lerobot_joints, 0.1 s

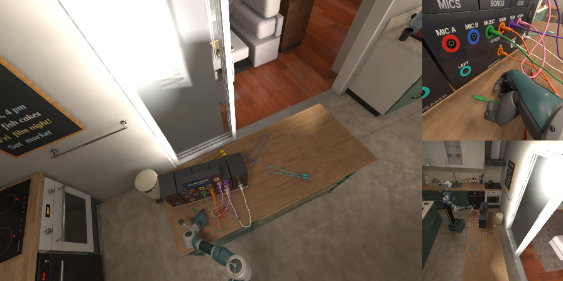R joints 80 32 -106 88 -151 70 -31, 687 -115 881, 49 28 -83, 52 -86 1, 13, tips 17 27 106, 17 67 108, 6 43 74, -10 40 66, -21 39 59. Torso joints 707. Base. Camera 391 -361 2213, 54 4 -84, -15 -98 -14
{"j1.pos": 80.5, "j2.pos": 32.0, "j3.pos": -106.0, "j4.pos": 88.1, "j5.pos": -151.0, "j6.pos": 70.0, "j7.pos": -30.9, "grip.pos": 13, "thumb_x.pos": 17.1, "thumb_y.pos": 27.4, "thumb_z.pos": 106.3, "index_x.pos": 17.3, "index_y.pos": 66.6, "index_z.pos": 107.9, "middle_x.pos": 6.2, "middle_y.pos": 43.2, "middle_z.pos": 74.2, "ring_x.pos": -10.2, "ring_y.pos": 40.3, "ring_z.pos": 65.6, "little_x.pos": -21.3, "little_y.pos": 39.4, "little_z.pos": 59.3, "t1.pos": 706.9, "forward.pos": 0.0, "left.pos": 0.0, "turn_left.pos": 0.0}

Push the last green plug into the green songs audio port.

{"j1.pos": 80.3, "j2.pos": 31.1, "j3.pos": -105.8, "j4.pos": 86.4, "j5.pos": -150.2, "j6.pos": 68.7, "j7.pos": -31.8, "grip.pos": 13, "thumb_x.pos": 16.5, "thumb_y.pos": 27.6, "thumb_z.pos": 106.1, "index_x.pos": 17.1, "index_y.pos": 67.2, "index_z.pos": 107.3, "middle_x.pos": 6.2, "middle_y.pos": 43.2, "middle_z.pos": 74.3, "ring_x.pos": -10.4, "ring_y.pos": 41.0, "ring_z.pos": 64.9, "little_x.pos": -21.0, "little_y.pos": 39.5, "little_z.pos": 59.2, "t1.pos": 706.9, "forward.pos": 0.0, "left.pos": -0.1, "turn_left.pos": 0.0}
